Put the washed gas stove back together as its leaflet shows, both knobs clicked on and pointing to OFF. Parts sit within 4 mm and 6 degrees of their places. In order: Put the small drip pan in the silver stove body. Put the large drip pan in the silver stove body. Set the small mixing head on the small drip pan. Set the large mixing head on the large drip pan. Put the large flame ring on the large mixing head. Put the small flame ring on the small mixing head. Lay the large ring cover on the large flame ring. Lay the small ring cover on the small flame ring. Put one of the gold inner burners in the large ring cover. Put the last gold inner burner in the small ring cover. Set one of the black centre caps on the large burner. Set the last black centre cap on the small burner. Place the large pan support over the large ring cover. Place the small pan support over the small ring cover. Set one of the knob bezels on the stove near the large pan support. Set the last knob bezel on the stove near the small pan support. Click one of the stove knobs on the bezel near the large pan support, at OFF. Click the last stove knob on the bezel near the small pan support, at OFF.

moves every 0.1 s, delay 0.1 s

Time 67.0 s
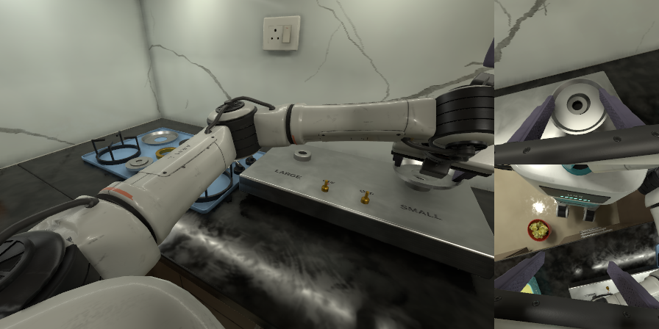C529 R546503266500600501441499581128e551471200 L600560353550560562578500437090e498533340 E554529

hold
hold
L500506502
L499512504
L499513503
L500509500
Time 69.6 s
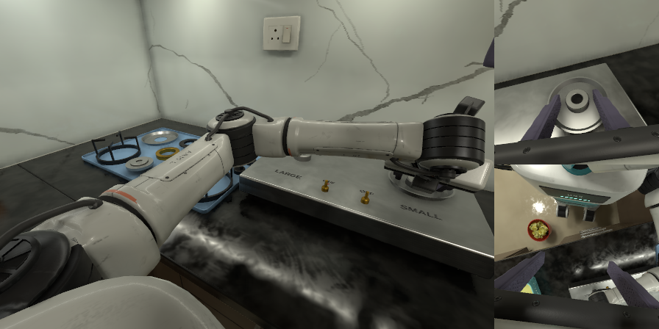C529 R546503266500600501441499581128e551472200 L600568355550560562578500437065e498536341 E554529

L486467508500489500500
L476473514500484500500
L470483518500482500500
L468492519500481500500
L466498520500481500500e497491500
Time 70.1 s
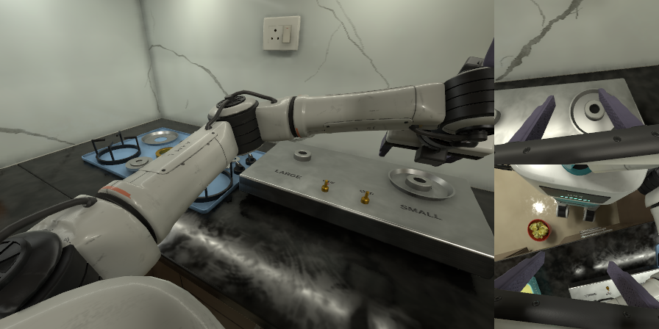C529 R546503266500600501441499581128e551472200 L589554361533560573591500459093e499530339 E554529

L465501521500481501500e491485501
L463502521500481501500e489483501
L462503521500481500500e488483501
L461503522500481500500e487481500
L459503523500482500500e486478499
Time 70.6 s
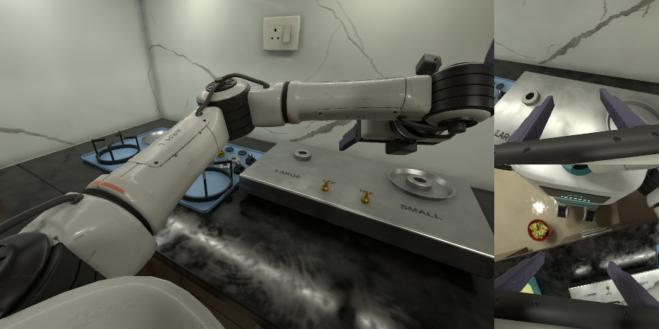C529 R546502266500600501441499581128e551472200 L569555373505560580600500494093e493521340 E554529

L458503524499482500500e486480499
L456503525499481500500e486491502
L453504526500481501500e485502506
L452504527500482501500e482504507
L452504527500483500500
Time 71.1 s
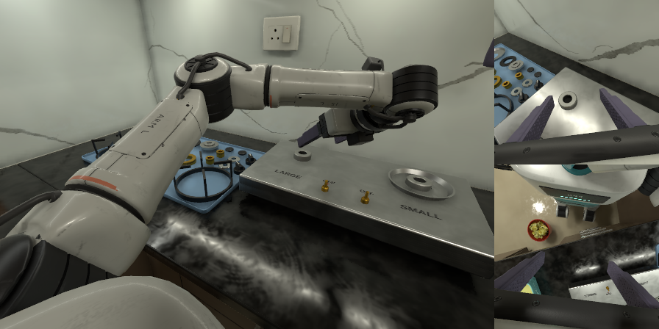C529 R546503266500600501441499581128e551472200 L544557387477560577596500529093e484517342 E554529

L452504527500484500500
L452504527500486500500
L452504527500487501500
L452503527500488501500
L453504527500488500500
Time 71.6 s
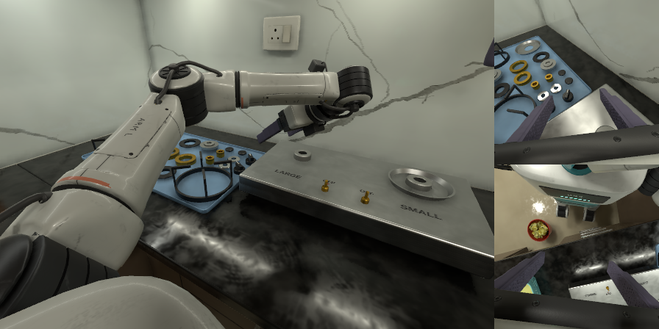C529 R546502266500600501441499581128e552472200 L517559402456560567584500555093e471521345 E554529

L453504527500490500500
L453504527500491500500
L453503526501492500500e477504501
L454503526501494500500e476503500
L454503527500495500500
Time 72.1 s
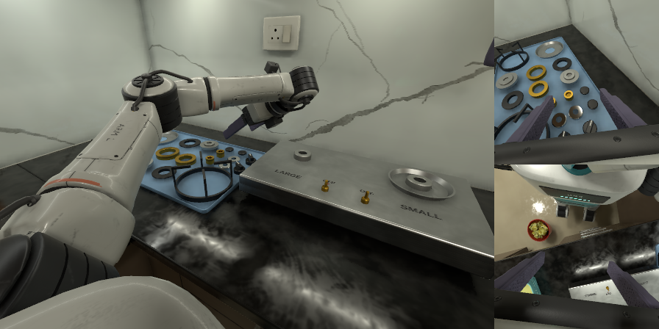C529 R546502266500600501441499581128e551471200 L491561416445560558573500569093e458524347 E554529

L454503527500496500500
L454503527501497500500
L454503527501498500500
L454503527
L455504527
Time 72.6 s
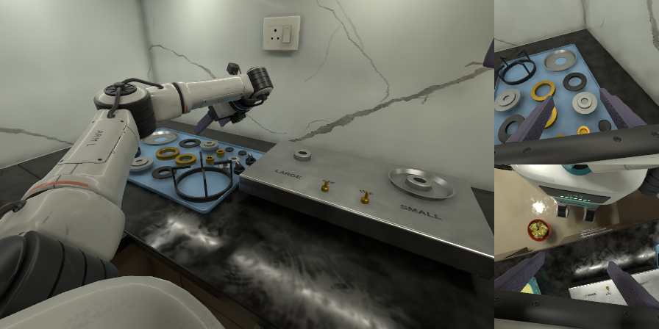C529 R546503266500600501441499581128e552471200 L466563431442561554568500573093e447528346 E554529

L455504526
L454503526500502501500
L454503527500504501500
L455503528501505500500
L455503528501506500500
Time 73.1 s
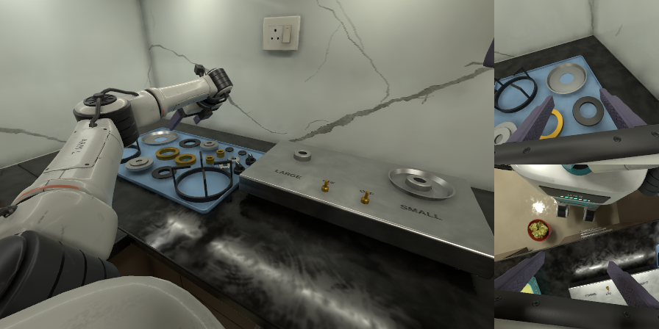C529 R546503266500600501441499581128e552471200 L440565446443561556570501571093e439532344 E554529

L455504527501506500500
L457507526501507500500
L460510525501508500500
L470516520501507500500
L482520513501506500500
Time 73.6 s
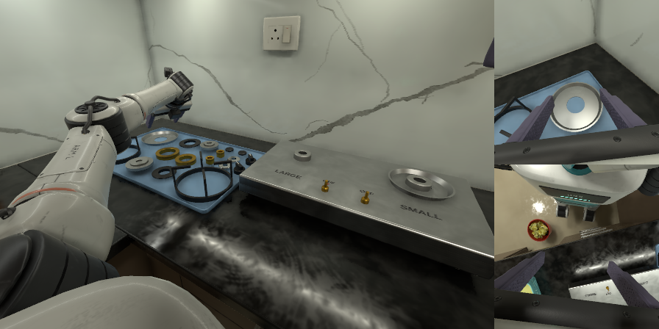C529 R546503266500600501441499581128e552471200 L416569460451561562578500562093e437535344 E554529

L493514506
L498505502
hold
hold
hold
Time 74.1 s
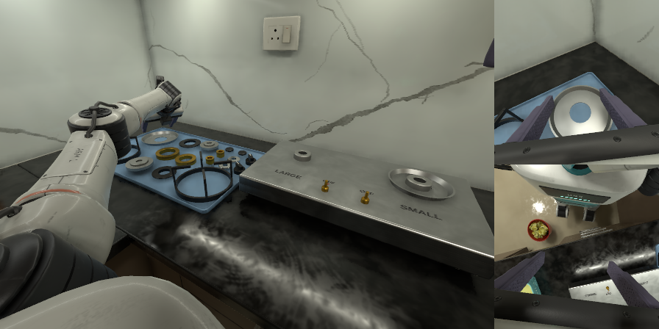C529 R546503266500600501441499581128e551471200 L413574462453560565581500559093e437537344 E554529

hold
L502507499
L503513499
L501515499
L501514500
L500513500
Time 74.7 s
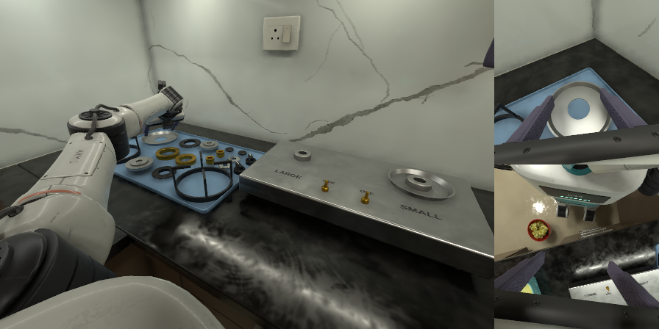C529 R546503266500600501441499581128e551471200 L413579462453560565581500559093e436539344 E554529

L500510500499500500519
L500508500
L501505500
L501503500
hold
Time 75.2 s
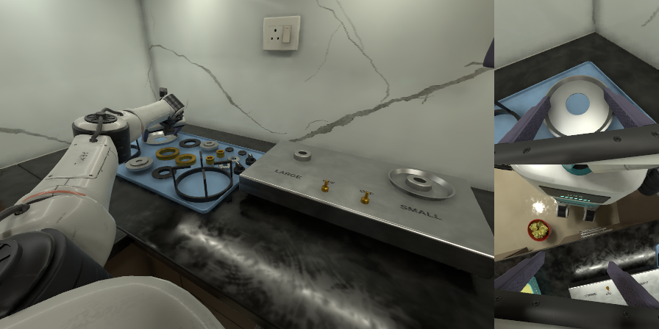C529 R546503266500600501441499581128e551472200 L413584462453560564581500559109e437540344 E554529

hold
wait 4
L502487499500501500500e496493498
L507473496500503500500
L520471488500506500500
L534477481500508500500
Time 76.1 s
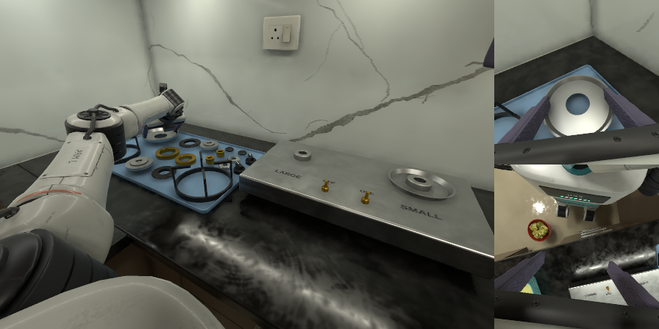C529 R546503266500600500441499581128e551472200 L416576461455560566583500556109e431538342 E554529

L543483477500510500500
L546488474500510500500
L547492473500510500500
L547493474500511500500
L547493474500511500500
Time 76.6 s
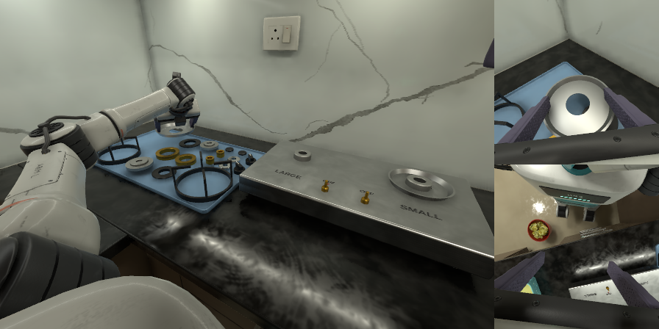C529 R546503266500600500441499581128e552472200 L440569447468560574592500540109e420543336 E554529

L548493474499511500500
L549493474499511500500
L548492473499511499500
L548493473500511499500
L548493473500511500500
